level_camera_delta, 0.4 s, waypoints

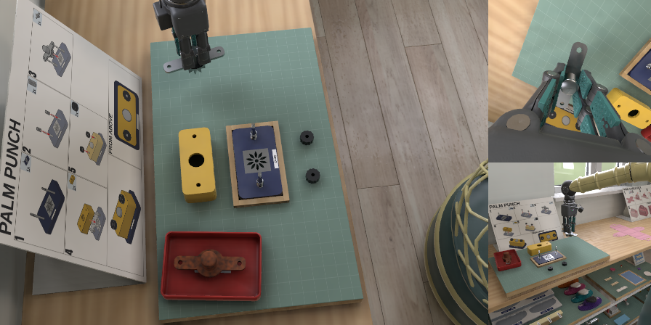R -114 839 650, 0 100 0, 34 0 -94, 23. Camera 964, -2 89 45, 100 3 0

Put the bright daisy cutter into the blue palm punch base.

R538469438500447500494
